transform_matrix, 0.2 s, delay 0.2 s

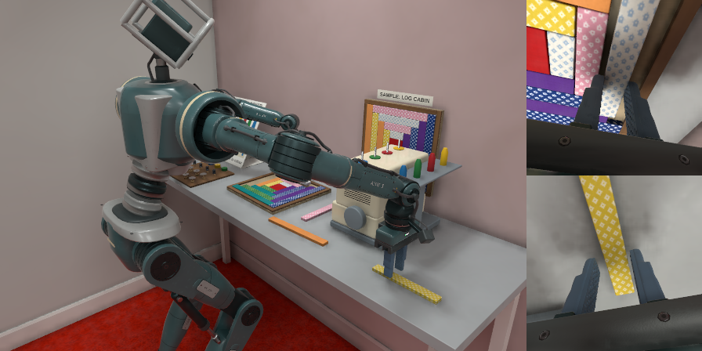R 296 -610 29, 1 0 -100, -100 1 -1, 34. L 525 -30 41, 0 -24 -97, 100 -2 0, 23. Base. Camera -467 -1073 610, 57 73 -36, 78 -63 -3
right matrix: -0.008 -1.000 0.008 0.296 -1.000 0.008 0.002 -0.610 -0.002 -0.008 -1.000 0.029; gripper: 0.034
left matrix: 0.019 1.000 -0.004 0.525 0.970 -0.020 -0.240 -0.030 -0.240 0.000 -0.971 0.041; gripper: 0.023
base: 0.000 0.000 0.000

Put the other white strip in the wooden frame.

right matrix: -0.008 -1.000 0.010 0.295 -1.000 0.008 0.003 -0.607 -0.003 -0.010 -1.000 0.017
left matrix: 0.020 1.000 -0.003 0.518 0.970 -0.021 -0.241 -0.038 -0.241 0.002 -0.971 0.036; gripper: 0.000
